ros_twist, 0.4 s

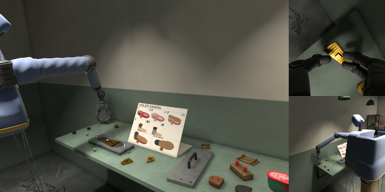R 848 230 27, -1 0 -100, 84 -55 -1, 28, tips 0 -26 158, 15 24 160, -15 25 160. Base. Camera -33 -1476 620, 62 76 -20, 76 -64 -8

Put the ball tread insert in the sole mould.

twist: {linear: {x: 0.001, y: 0.001, z: -0.030}, angular: {x: 0.00, y: 0.00, z: 0.00}}
gripper: {position: 0.029}
thumb: {thumb_x: 0.000, thumb_y: 0.000, thumb_z: 0.000}
index: {index_x: 0.000, index_y: 0.000, index_z: 0.000}
middle: {middle_x: 0.000, middle_y: 0.000, middle_z: 0.000}
cmd_vel: {linear: {x: 0.000, y: 0.000}, angular: {z: 0.000}}
